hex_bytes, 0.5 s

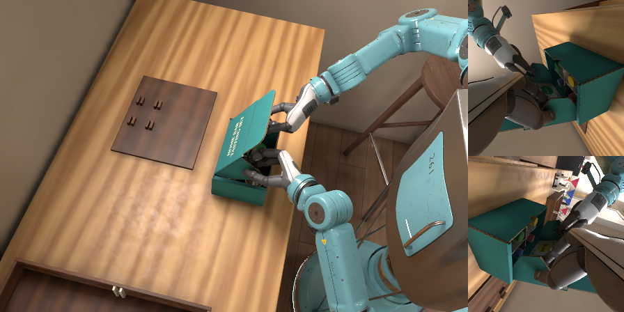R 128 856 613, -86 47 20, -23 0 -97, 4, tips 16 33 124, 21 46 124, 4 58 124. L 96 856 474, -86 48 20, -22 0 -97, 0, tips 15 -40 123, 21 -54 124, 5 -55 124. Base. Camera 997, 6 86 51, 100 -7 0

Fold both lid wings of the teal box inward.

9207DA7F281956F80CFF88008008008008008008008008009208237F681D57F801FFF7FF7F37FD800800800800800800800800800
